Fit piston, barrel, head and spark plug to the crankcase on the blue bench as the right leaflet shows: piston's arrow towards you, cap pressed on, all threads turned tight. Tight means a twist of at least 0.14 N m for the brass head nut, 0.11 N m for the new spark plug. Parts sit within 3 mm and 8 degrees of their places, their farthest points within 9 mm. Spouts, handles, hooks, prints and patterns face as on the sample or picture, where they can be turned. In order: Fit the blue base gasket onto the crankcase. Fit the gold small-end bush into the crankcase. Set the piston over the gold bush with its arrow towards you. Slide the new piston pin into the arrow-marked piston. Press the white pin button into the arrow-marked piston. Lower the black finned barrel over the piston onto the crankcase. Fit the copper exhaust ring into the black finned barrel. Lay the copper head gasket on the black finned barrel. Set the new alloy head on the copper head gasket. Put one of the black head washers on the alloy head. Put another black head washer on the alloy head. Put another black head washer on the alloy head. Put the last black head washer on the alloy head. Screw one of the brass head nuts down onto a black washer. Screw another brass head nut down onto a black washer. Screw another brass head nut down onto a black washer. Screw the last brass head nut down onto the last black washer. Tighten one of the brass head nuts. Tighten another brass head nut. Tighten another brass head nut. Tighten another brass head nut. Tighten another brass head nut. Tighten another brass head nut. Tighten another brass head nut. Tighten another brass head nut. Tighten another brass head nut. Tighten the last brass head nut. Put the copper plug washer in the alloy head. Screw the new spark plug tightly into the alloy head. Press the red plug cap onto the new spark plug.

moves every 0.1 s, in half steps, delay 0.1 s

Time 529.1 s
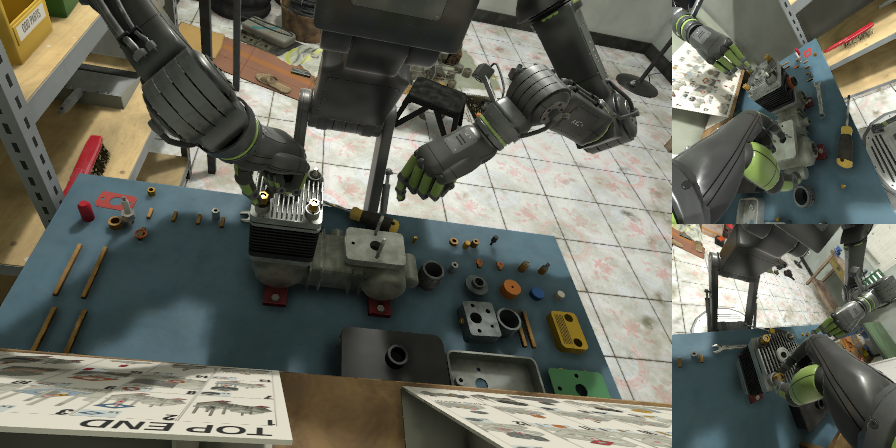C547 R492608358500600500585500553001t515535624i516557625m507544569r490540561l479540555e431552403 L555620380500600501595499531039t515490624i515416625m507457574r490460566l479461560e640597420

R498498502498600500500m500500497r500500497l500500498e435490564
R498498502498600498500
R498498502498598498500t502515495m500500497r500501498l500501498e454474558
R498498502500586498500
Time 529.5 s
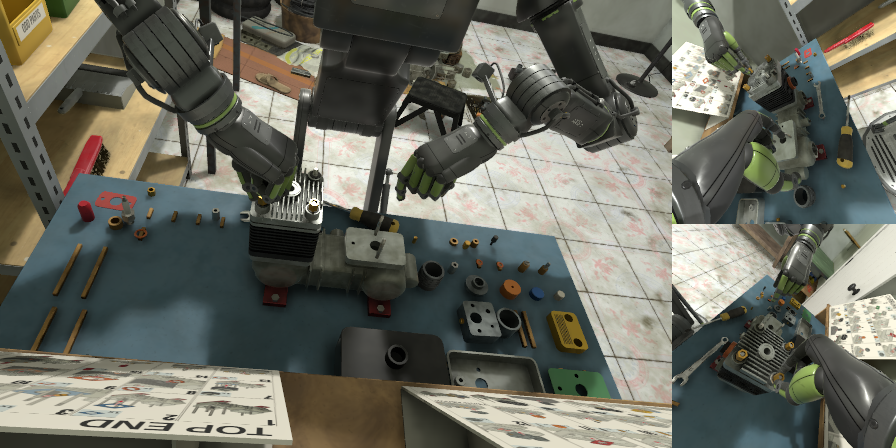C547 R492608358500600500598500481001t515535624i516558625m507544566r490540558l479540553e419549416 L555620380500600501595499531039t515490624i515416625m507457574r490460566l479461560e640597420

R498496502500574498500i503483493m500500497r499501498e481468530
R498498502500570500500
R498498502500568502500m500501498r500501499l500501499
R501498504500564502500e498504502
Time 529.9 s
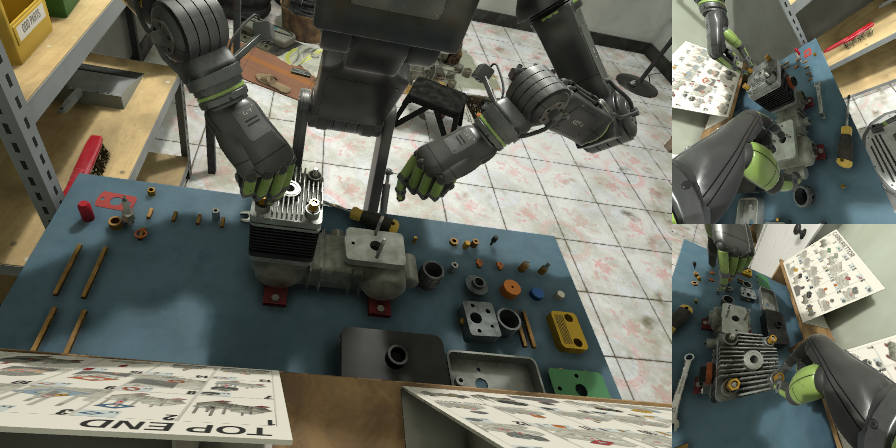C547 R492608358500600501574500433001t515536624i516558625m507545563r490541557l478541551e416543420 L556620380500600501595499531039t515490624i515416625m507457574r490460566l479461560e640597420

R501498504498566502500e498532498
R499498504498576500500r499502499e504548489
R498498502500584500500
R498498502500560500500
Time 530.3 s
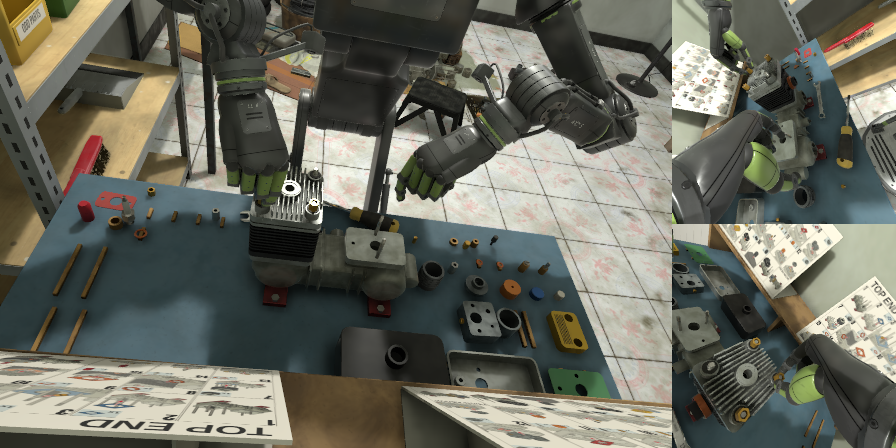C547 R491608358501600500534500406001t515536624i516558625m507545563r490543556l478542551e416549420 L555620380500600501595499531039t515490624i515416625m507457574r490460566l479461560e640597420

R500498502498524502500
hold
hold
Rt502513496i503485495
